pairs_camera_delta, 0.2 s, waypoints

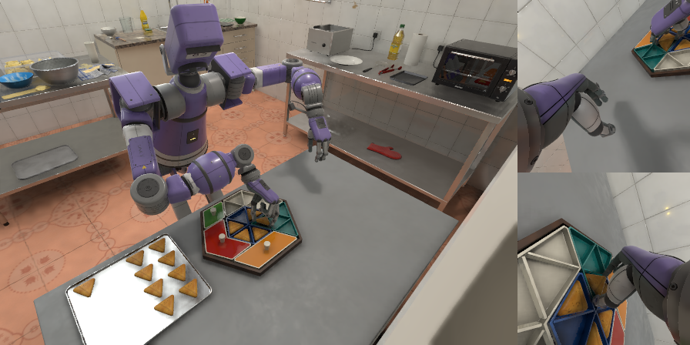R 15 156 904, -17 96 22, 94 22 -25, 28, tips 15 18 124, 15 77 126, 6 44 67, -10 42 59. L 215 -73 1059, -2 79 62, -35 -58 73, 50, tips 15 -15 125, 24 -79 126, 7 -79 125, -10 -40 66. Base. Camera 1602, 2 -79 -62

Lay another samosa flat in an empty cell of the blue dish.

R: position x=+0 y=-1 z=+0 grip=+5 thumb thumb_x=+0 thumb_y=-4 thumb_z=+0 index index_x=+0 index_y=+3 index_z=+0 middle middle_x=+0 middle_y=+0 middle_z=+0 ring ring_x=+0 ring_y=-1 ring_z=+1 | L: position x=+0 y=-1 z=+0 grip=-1 thumb thumb_x=+0 thumb_y=+0 thumb_z=+0 index index_x=+0 index_y=+0 index_z=+0 middle middle_x=+0 middle_y=+0 middle_z=+0 ring ring_x=+0 ring_y=-1 ring_z=+0 | base forward=+0 left=+0 turn_left=+0.0
